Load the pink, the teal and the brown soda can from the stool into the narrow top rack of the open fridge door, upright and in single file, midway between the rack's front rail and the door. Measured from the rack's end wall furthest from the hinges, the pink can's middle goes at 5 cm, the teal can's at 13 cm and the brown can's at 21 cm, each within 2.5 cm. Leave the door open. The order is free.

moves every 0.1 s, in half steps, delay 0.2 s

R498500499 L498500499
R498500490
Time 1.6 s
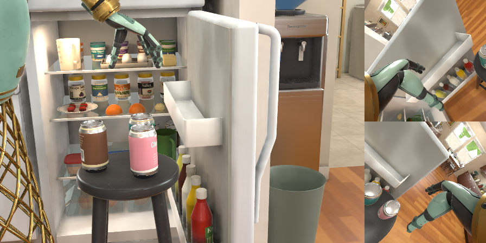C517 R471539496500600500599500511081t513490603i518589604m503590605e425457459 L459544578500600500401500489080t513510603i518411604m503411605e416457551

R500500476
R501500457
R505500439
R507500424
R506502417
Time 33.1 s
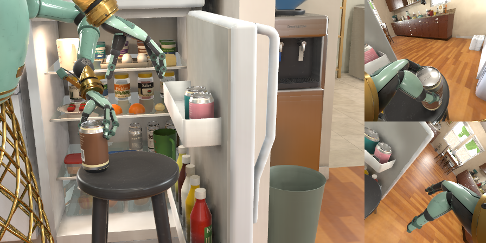C517 R475539466500600500599500511081t513490603i518589604m503590605e418459438 L442584515477581446408500540060t513496605i518422607m503424605e424518592

L503492503500496500500
L508478512500492500500
L515458526500484500500
L524436541500476500500
L530428550500470500500
L533432554500468500500
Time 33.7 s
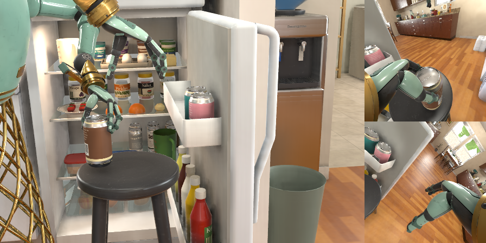C517 R475539466499600500599501511081t513490603i518589604m503590605e418458438 L445577519482581444405500531060t512495605i518421607m503423605e422510597

L533438554500466500500
L533446554498464499500
L535454555500464500500
L536460553500466500500
L535466550501466498500e474486510
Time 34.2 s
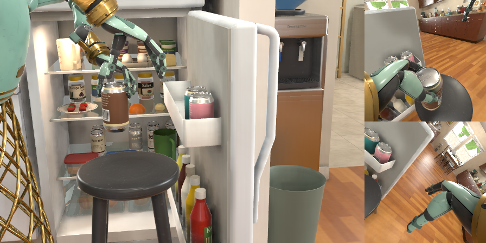C517 R475539466500600500599500511081t513490603i518589604m503590605e418458438 L455560534500581441400500499060t512495605i518421607m503423605e411497603

L532472551501464498500
L532478551500464500500
L533484549500464500500
L533488549503464499500
L534490548503466499500
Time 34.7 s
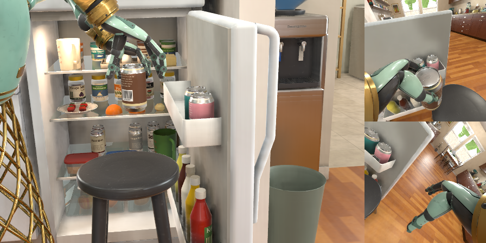C517 R475539466500600500599500511081t513490603i518589604m503590605e418459438 L466553549520581444406499466060t512495605i518421607m503423605e405494606

L534492548501466498500
L534494548500464500500
L537494545500464500500
L542494543501466498500
L548496539501466498500
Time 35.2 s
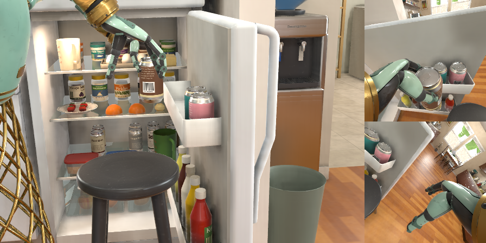C517 R475539466500600500599500511081t513490603i518589604m503590605e418458438 L477551563537581454423499436060t511495605i518421607m503423605e408492604

L558496537500466500500t503477498i499508501
L563496530502466501500
L565498522503470499500
L555498513501478498500
L541498505501486498500e534514473
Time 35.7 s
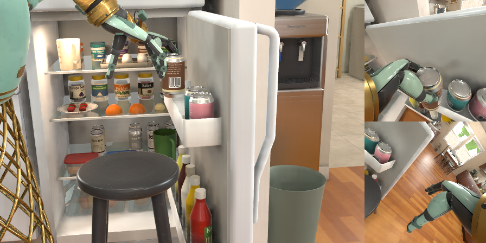C517 R475539466500600500599500511081t513490603i518589604m503590605e418458438 L493551574549581469447499415060t512495605i517421607m503423605e420490595

L522496501501492498500e523512482
L504496500
hold
L496498498
hold
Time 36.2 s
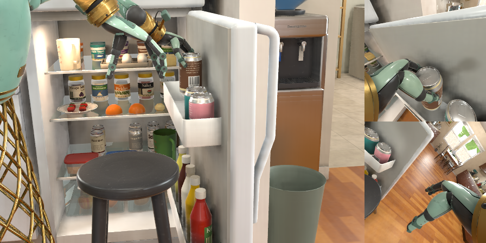C517 R475539466500600500599500511081t513490603i518589604m503590605e418458437 L502551576553581474456500410060t512495605i517421607m502423605e425492592

hold
L496514498
L496532498
L496550498
L496562498t501477497m502512499
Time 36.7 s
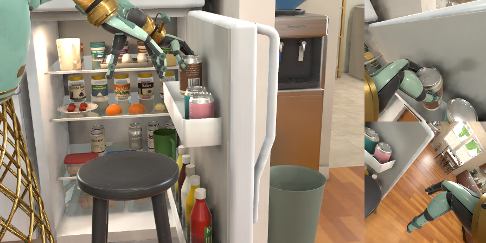C517 R475539466500600500599500511081t513490603i518589604m503590605e418458437 L502555576553581474456500410060t512495605i517421607m502423605e426494591

L495562498
L495554498
L496538498
L496524498
L494510499
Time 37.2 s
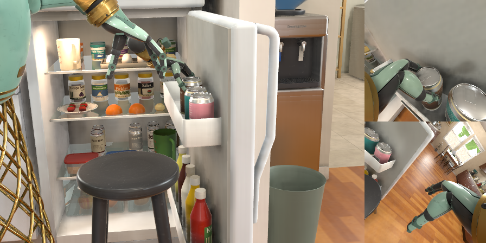C517 R475539466500600500599500511081t513490603i518589604m503590605e418458437 L502571576553581474456500410060t512495605i518421607m503423605e430503588

hold
hold
hold
L498502499t501483499i499506501m501510499
Lt500494500i500502500m500503500
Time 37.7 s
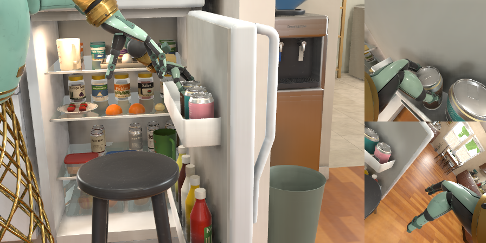C517 R475539466500600500599500511081t513490603i518589604m503590605e418458437 L502572576553581474456500410060t512495605i518421607m504423605e430504588

Lt500501500i500499500m500499500
Lt500502500i500498500m500498500
Lt500503500i500497500m500497500
Lm500497500
Lt500502500m500498500
hold
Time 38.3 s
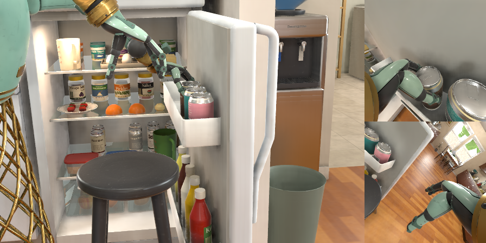C517 R475539466500600500599500511081t513490603i518589604m503590605e418458438 L502573576553581474456500410068t513499605i518417606m504419605e430504588

Li499500500
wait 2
L488484503t500510499i500497499m500494500
L476464509t500509499i500495498
L465442515i500494498
L451428518
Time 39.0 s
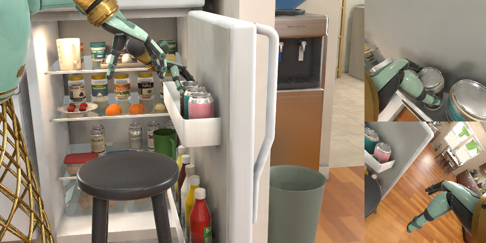C517 R475539466500600500599500511081t513490603i518589604m503590605e418458437 L500569577553581474456500410079t512507604i518416606m504414606e428501591

L436424511e441460544
L428428501i500498499
L430438495i500501500
L436450492i501500500
L451464492i500498500
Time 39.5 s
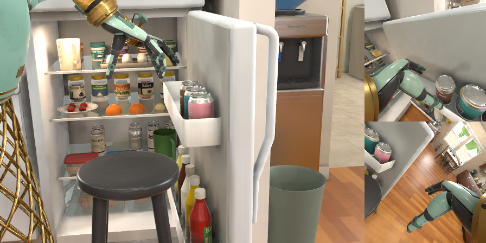C517 R474539466500600500599500511081t513490603i518589604m503590605e418458438 L483550579553581474456500410080t512509604i518415605m504413606e411491602

L468478493
L485490495
hold
L498498499
hold
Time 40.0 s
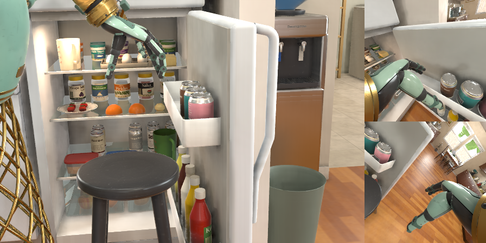C517 R475539466500600500599500511081t513490603i518589604m503590605e419459438 L475544578553581474456500410080t512509604i518413605m504413606e405490604

hold
hold
hold
L498500499
hold
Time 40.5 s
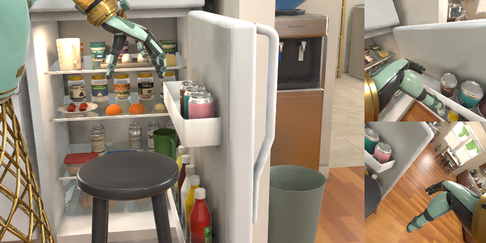C517 R475539466500600500599500511081t513490603i518589604m503590605e418458438 L475544578553581474456500410080t512509604i518413605m504413606e405490605

hold
hold
hold
hold
hold
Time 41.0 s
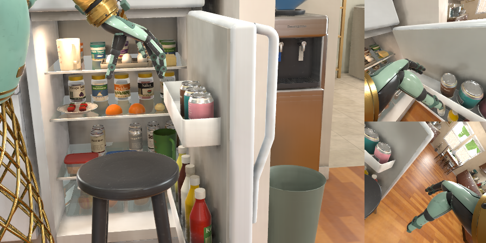C517 R475539466500600500599500511081t513490603i518589604m503590605e418458438 L475544578553581474456500410080t512509604i518413605m504413605e405490605

done
